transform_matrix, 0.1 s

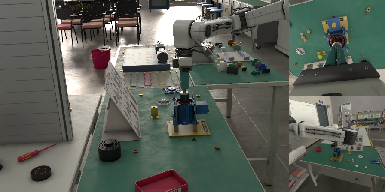R 751 -132 931, 0 0 -100, 1 100 0, 9. Base. Camera 917 1109 1369, 0 -93 -36, -100 2 -5
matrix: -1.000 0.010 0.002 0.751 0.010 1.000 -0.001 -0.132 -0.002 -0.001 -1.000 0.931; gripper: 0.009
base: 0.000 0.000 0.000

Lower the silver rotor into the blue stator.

matrix: -1.000 0.010 0.004 0.751 0.010 1.000 0.000 -0.131 -0.004 0.000 -1.000 0.920; gripper: 0.000
